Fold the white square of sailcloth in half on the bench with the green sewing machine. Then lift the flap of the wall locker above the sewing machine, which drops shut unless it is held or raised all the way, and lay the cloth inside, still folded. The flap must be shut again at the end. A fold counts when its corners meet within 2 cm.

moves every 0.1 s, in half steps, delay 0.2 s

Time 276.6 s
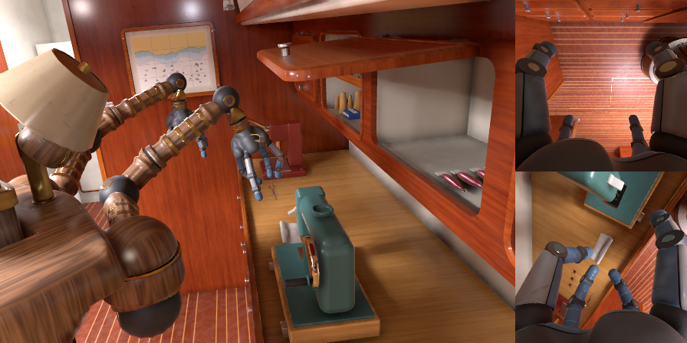C520 R502623561530595504407529524050t500466679i615500677m500535678r480500679e398604513 L416619658500600500576500435195t500610679i610500679m500390679r390500679e342582592

R543568558494474525500e589474519
R541566559494474525500e595464514
R539562556496476524500
R534556550496478521500
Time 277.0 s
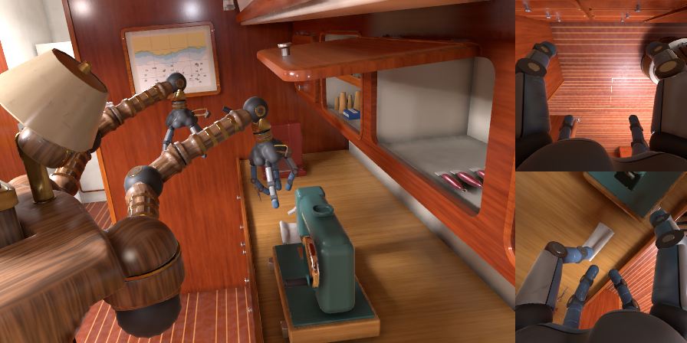C520 R509637573513599502401513506050t500466679i615500677m500535678r480500679e416599517 L416619658500600500576500435195t500610679i610500679m500390679r390500679e341582592

R528544536498482517500
R520526522501488512500
R510510510
hold
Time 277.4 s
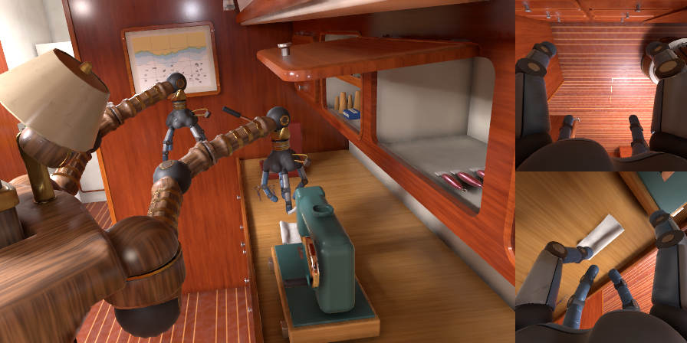C520 R514648582500600499400500493050t500466679i615500677m500535678r480500679e433599519 L416619658500600500576500435195t500610679i610500679m500390679r390500679e341582592

hold
hold
hold
hold
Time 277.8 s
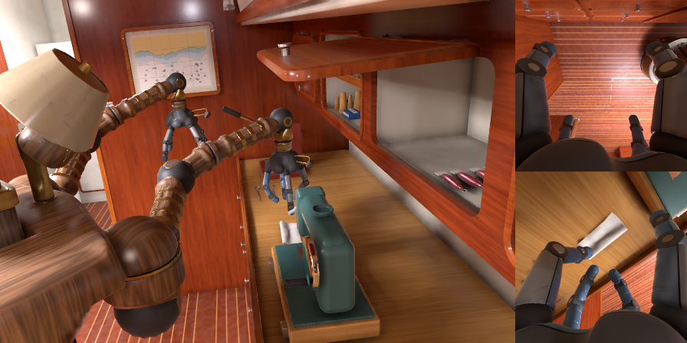C520 R514648582500600500400500492050t500466679i615500677m500535678r480500679e434599519 L416619658500600500576500435195t500610679i610500679m500390679r390500679e341582592

hold
R500496497
hold
hold
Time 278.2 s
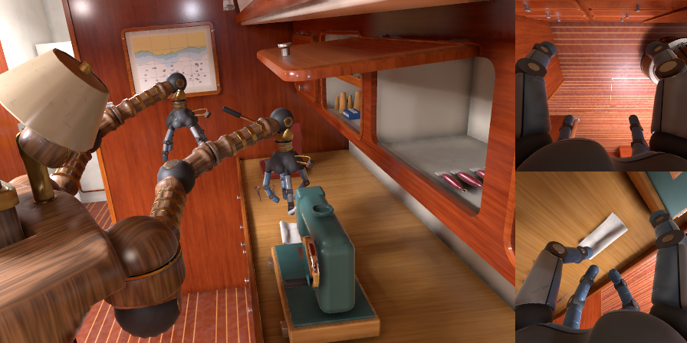C520 R515648583500600500400500492050t500466679i615500677m500535678r480500679e434599519 L416619658500600500576500435195t500610679i610500679m500390679r390500679e341582592

hold
R498516497t500505500i531500480m500495500r429500507
R493534498500502500500t500510500m500490500r374500478
R489548496500504500500t500506498i522500485m500491497r389500475
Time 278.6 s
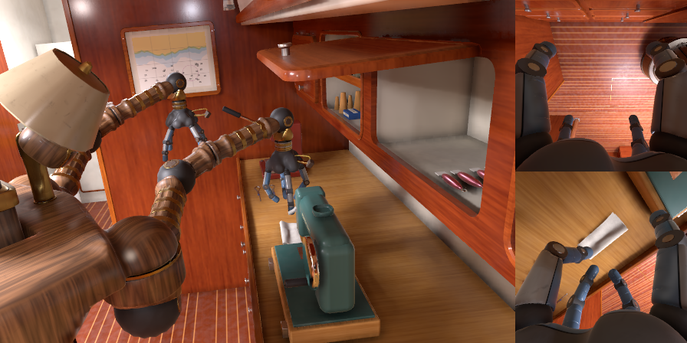C520 R514650583500600500400500493045t500468679i632500669m500533679r445500689e433600519 L416619658500600500576500435195t500610679i610500679m500390679r390500679e341582592

R489554496500504500500t500501500i508500493m500499500r436500469
R486556496500504500500t500502501m500498501
R488556497500504500500t500508497i499500500m500489496r496500497
R488556497t500501500i501500499m500500501r497500498
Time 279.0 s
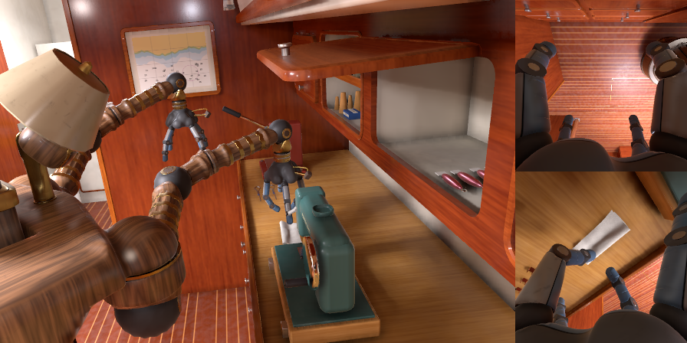C520 R512662582500600500400500496034t500474679i644500659m500527679r356500658e429606520 L416619658500600500576500435195t500610679i610500679m500390679r390500679e341582592

R492550496500502500500t500502499m500496498r499500500
R495546497t500509496i501500499m500488494r505500504
R498540497500502500500t500500501i504500497m500499500r501500500
R499534496t500504498i501500499m500493497r503500502
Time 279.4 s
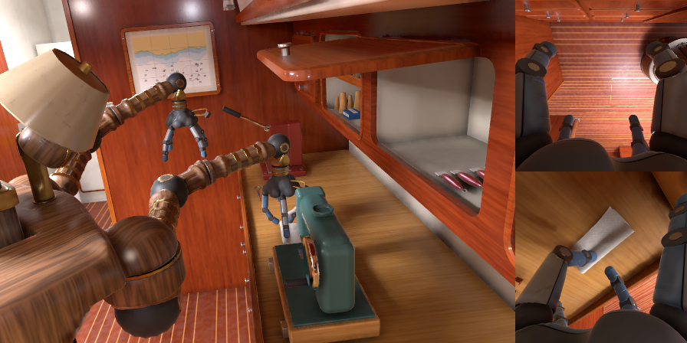C520 R510672582499600500400499497021t500479676i642500661m500520676r355500659e426612521 L416619658500600500576500435195t500610679i610500679m500390679r390500679e341582592

R499526496t500493504i504500496m500509505r496500497
R500518497
R500514497
hold
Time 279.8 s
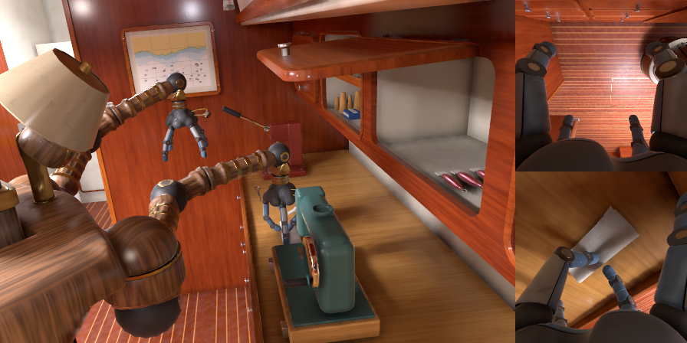C520 R510679582499600500400499498025t500477678i645500659m500522677r354500658e426615521 L416619658500600500576500435195t500610679i610500679m500390679r390500679e341582592

hold
hold
hold
hold
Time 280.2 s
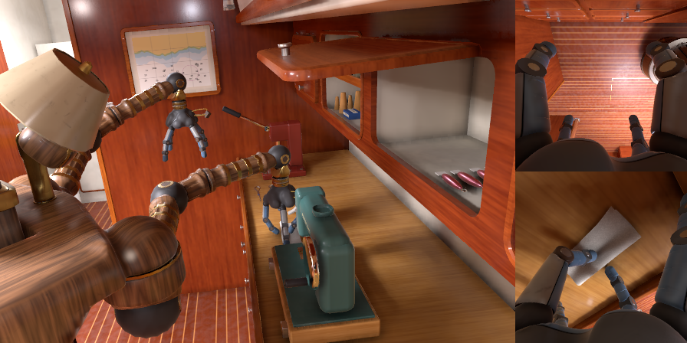C520 R510680582499600500400499498030t500475679i646500658m500524679r354500657e426616521 L416619658500600500576500435195t500610679i610500679m500390679r390500679e341582592

R498500497
hold
hold
hold
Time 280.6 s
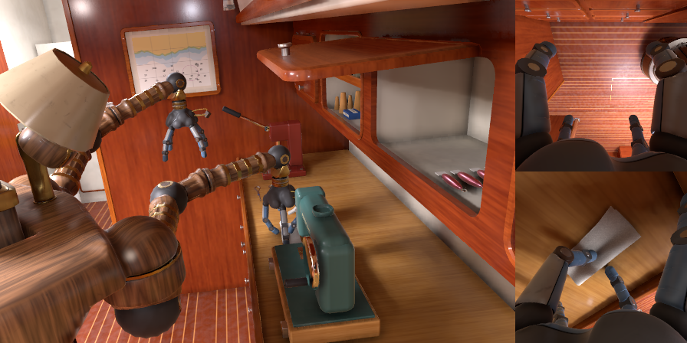C520 R510680582499600500400499498030t500475679i646500658m500524679r354500657e425616521 L416619658500600500576500435195t500610679i610500679m500390679r390500679e341582592

Rt500506499m500496500
hold
Rt500505500m500495500
Rt500504500m500495500
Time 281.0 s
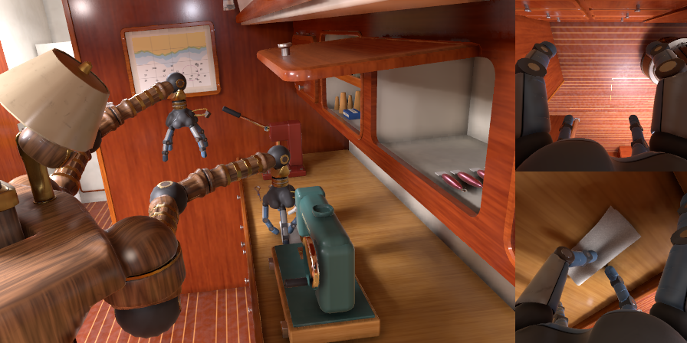C520 R510680582499600500400499498022t500480678i646500658m500521679r354500657e425616521 L416619658500600500576500435195t500610679i610500679m500390679r390500679e341582592

Rt500504500m500495500
Rt500505500m500495500
Rt500504500m500495500
Rt500505500m500494500
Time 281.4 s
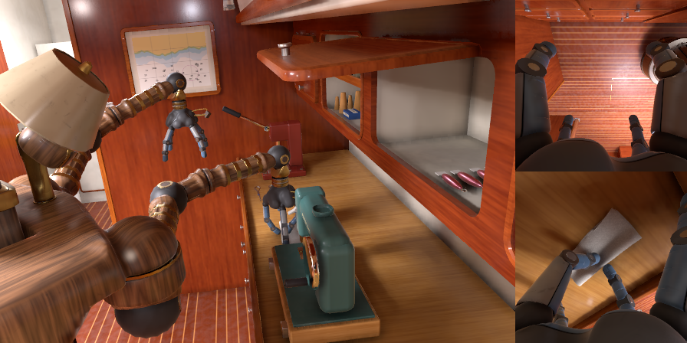C520 R510680582499600500400499498011t500485679i646500658m500516679r354500657e425616521 L416619658500600500576500435195t500610679i610500679m500390679r390500679e341582592

Rt500505500m500494500
Rt500505500m500494499
Rt500505500m500493500
Rt500505500m500493502
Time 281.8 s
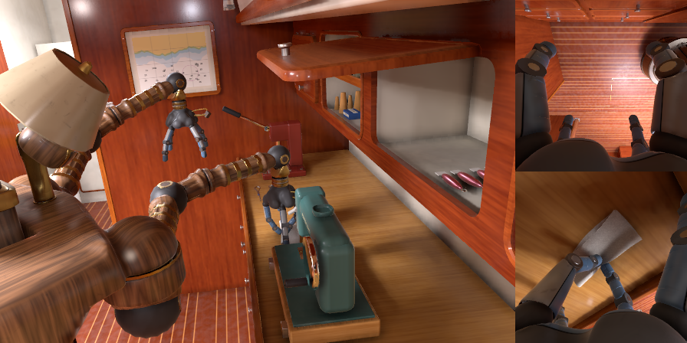C520 R510680582499600500400499498000t500490679i646500658m500510680r354500657e425616521 L416619658500600500576500435195t500610679i610500679m500390679r390500679e341582592

R500498497t500507500m500492500
Rm500492498
Rt500517490i497500503m500475487r502500502
R500502497t500527481i493500506m500458473r506500505
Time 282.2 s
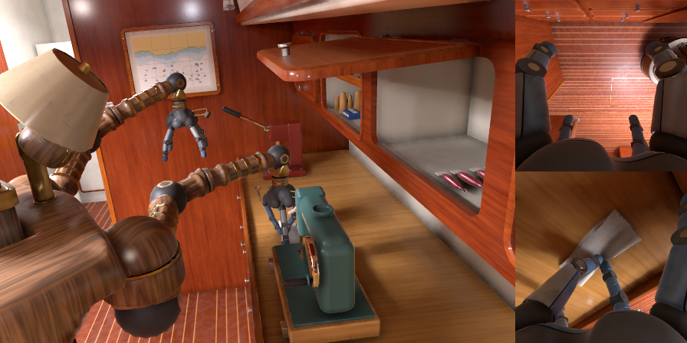C520 R510680582500600500400500498000t500491682i646500658m500510684r354500657e425616521 L416619658500600500576500435195t500610679i610500679m500390679r390500679e341582592

Rt500534473i492500506m500448460r509500508
Ri492500506r508500507
Rt500536474i492500506m500451462r508500506
Ri492500505r508500506
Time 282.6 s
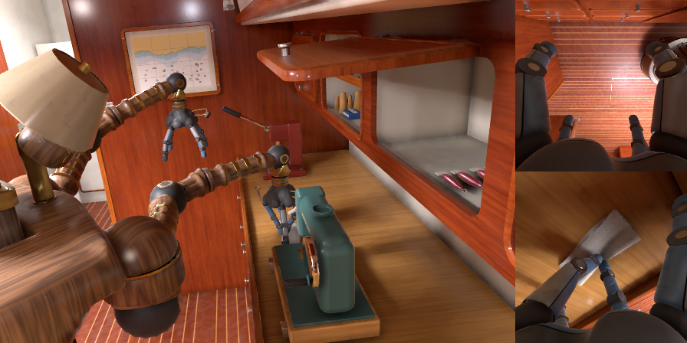C520 R510680582499600500400499498000t500489682i637500665m500506682r362500665e425616521 L416619658500600500576500435195t500610679i610500679m500390679r390500679e341582592

Ri492500505r506500504
Ri492500505
Ri492500505
R500494497i491500505r498500499
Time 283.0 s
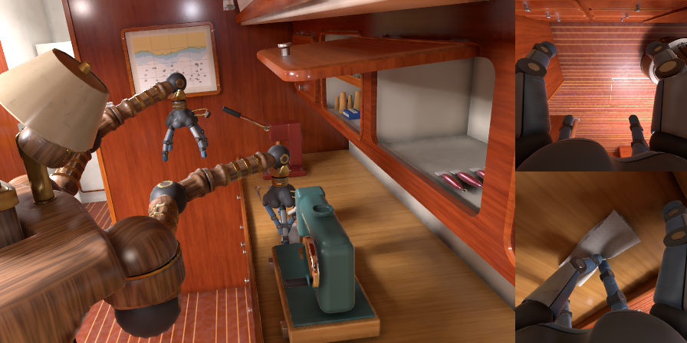C520 R510680582500600500400500498000t500489682i627500671m500506682r374500673e425616521 L416619658500600500576500435195t500610679i610500679m500390679r390500679e341582592

R500478497i491500504
R499456496i493500503
R495436497
R492422496
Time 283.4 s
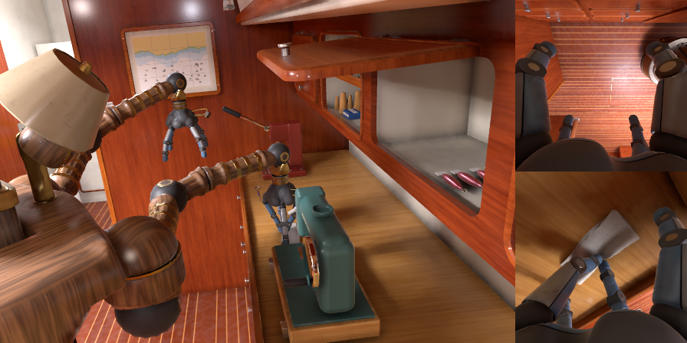C520 R510675582500600500400500498000t500489682i618500676m500506682r373500672e426613521 L416619658500600500576500435195t500610679i610500679m500390679r390500679e341582592

R490418497i499500501
R492424496
R495442497
R496462495500500500500
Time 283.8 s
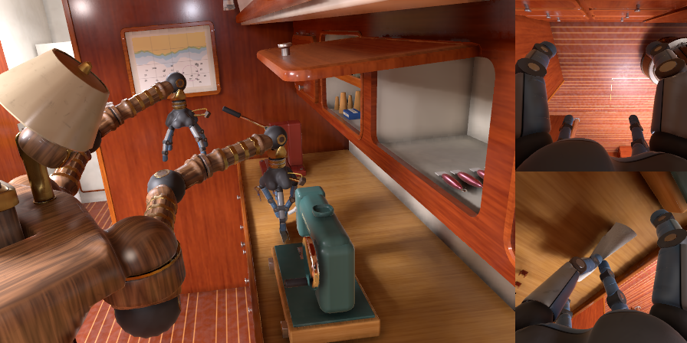C520 R508657582500600500400500498000t500489682i616500677m500506682r372500672e425605520 L415619658500600500576500435195t500610679i610500679m500390679r390500679e341582592

R498482497
hold
hold
hold
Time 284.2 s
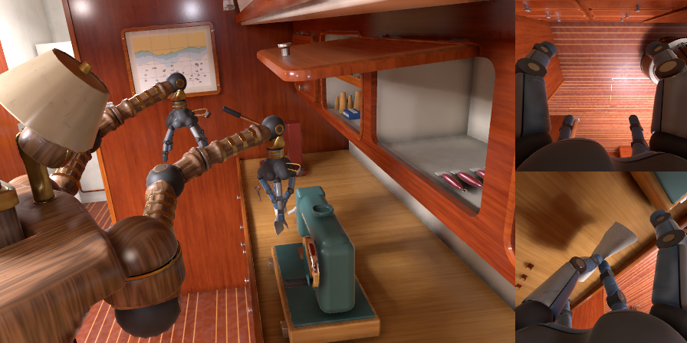C520 R507654582500600500400500498000t500489682i616500677m500506682r372500672e426602519 L416619658500600500576500435195t500610679i610500679m500390679r390500679e341582592

hold
hold
hold
hold
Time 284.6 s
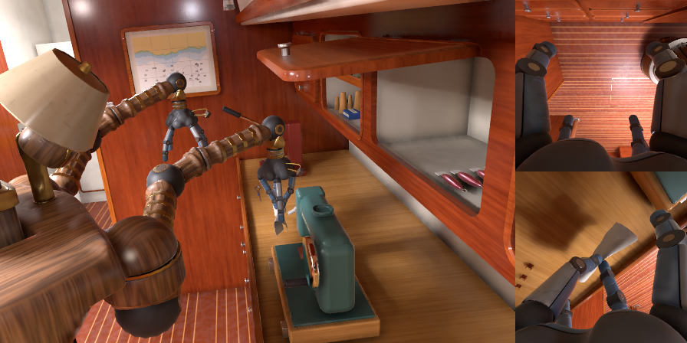C520 R507654582500600500400500498000t500489682i616500677m500506682r372500672e426602519 L416619658500600500576500435195t500610679i610500679m500390679r390500679e341582592

hold
hold
hold
hold
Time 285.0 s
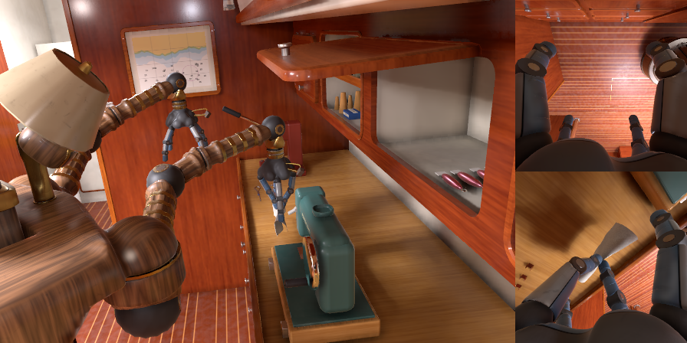C520 R507654582500600500400500498000t500489682i616500677m500506682r372500672e426602519 L416619658500600500576500435195t500610679i610500679m500390679r390500679e341582592

hold
hold
hold
hold
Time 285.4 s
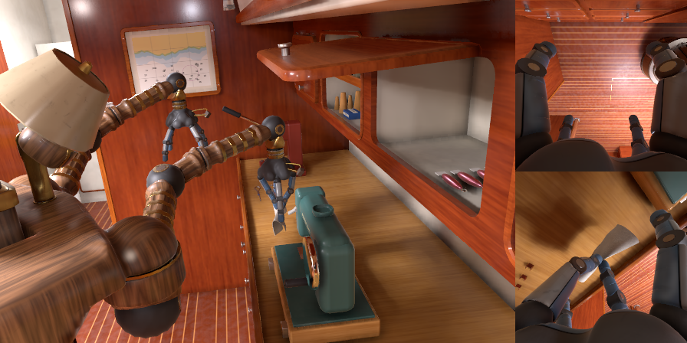C520 R507654582500600500400500498000t500489682i616500677m500506682r372500672e426602519 L416619658500600500576500435195t500610679i610500679m500390679r390500679e341582592

hold
hold
hold
hold
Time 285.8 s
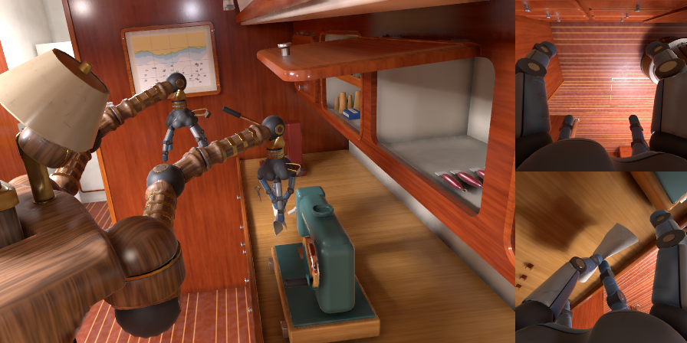C520 R507654582500600500400500498000t500489682i616500677m500506682r372500672e426602519 L416619658500600500576500435195t500610679i610500679m500390679r390500679e341582592

hold
hold
hold
hold
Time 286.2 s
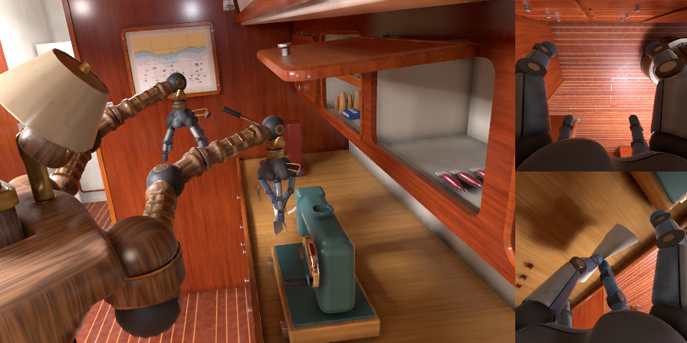C520 R507654582500600500400500498000t500489682i616500677m500506682r372500672e426602519 L416619658500600500576500435195t500610679i610500679m500390679r390500679e341582592

hold
hold
hold
hold
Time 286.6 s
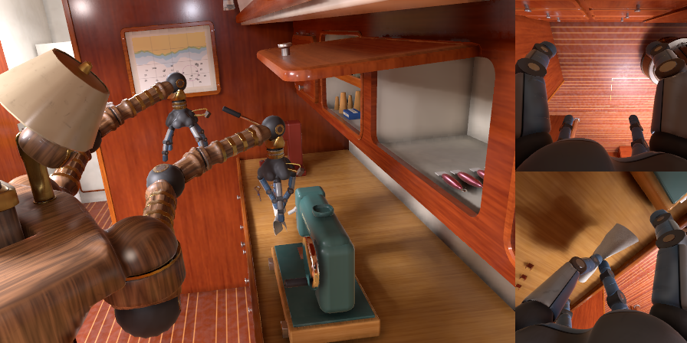C520 R507654582500600500400500498000t500489682i616500677m500506682r372500672e426602519 L416619658500600500576500435195t500610679i610500679m500390679r390500679e341582592

hold
hold
hold
hold
